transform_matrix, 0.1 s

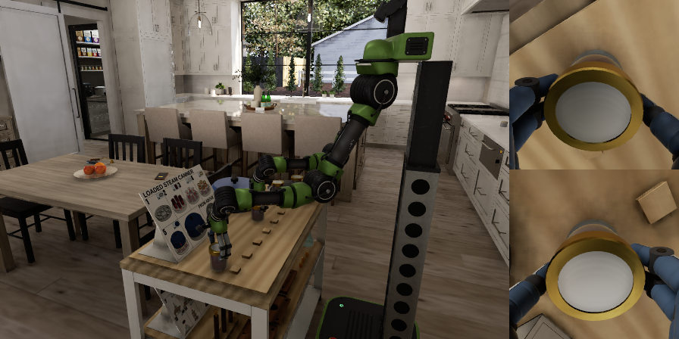R 562 98 878, -2 1 -100, -87 49 2, 58, tips 0 -39 145, 12 37 147, -12 37 147. L 543 526 878, -2 1 -100, 83 -56 -2, 59, tips 0 39 145, 12 -36 147, -12 -36 146. Base. Camera 20 1452 1516, 36 -88 -29, -92 -38 0
right matrix: -0.490 -0.872 -0.018 0.562 -0.872 0.490 0.009 0.098 0.001 0.020 -1.000 0.878; gripper: 0.058; thumb: 0.000 -0.039 0.145; index: 0.012 0.037 0.147; middle: -0.012 0.037 0.147
left matrix: 0.558 0.829 -0.016 0.543 0.830 -0.558 0.011 0.526 0.000 -0.019 -1.000 0.878; gripper: 0.059; thumb: 0.000 0.039 0.145; index: 0.012 -0.036 0.147; middle: -0.012 -0.036 0.146
base: 0.000 0.000 0.000

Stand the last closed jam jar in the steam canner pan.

right matrix: -0.486 -0.874 -0.018 0.562 -0.874 0.486 0.008 0.098 0.002 0.020 -1.000 0.892; gripper: 0.042; thumb: 0.000 -0.007 0.136; index: 0.012 0.014 0.141; middle: -0.012 0.014 0.141
left matrix: 0.558 0.830 -0.014 0.544 0.830 -0.558 0.011 0.525 0.001 -0.018 -1.000 0.896; gripper: 0.043; thumb: 0.000 0.009 0.136; index: 0.012 -0.013 0.141; middle: -0.012 -0.014 0.141
